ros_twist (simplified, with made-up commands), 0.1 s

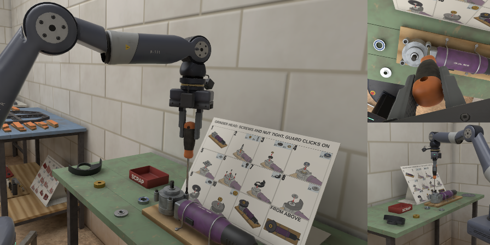R 610 83 250, 1 0 -100, 79 -61 1, 31. Camera 348 -617 411, 32 93 -17, 95 -32 6

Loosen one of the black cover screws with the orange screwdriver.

twist: {linear: {x: 0.002, y: -0.002, z: -0.005}, angular: {x: -0.01, y: 0.01, z: 1.93}}
gripper: {position: 0.000}
